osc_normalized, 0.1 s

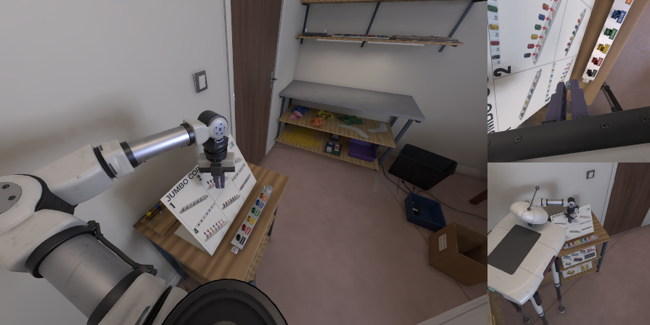R 642 -36 239, -7 2 -100, -22 -98 0, 8. Base. Camera 251 -21 680, 72 -19 -66, -25 -97 0

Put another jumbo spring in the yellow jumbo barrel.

[-0.031, -0.086, -0.119, 0.003, 0.002, -0.111, 1.00, 0.000, 0.000, 0.000]
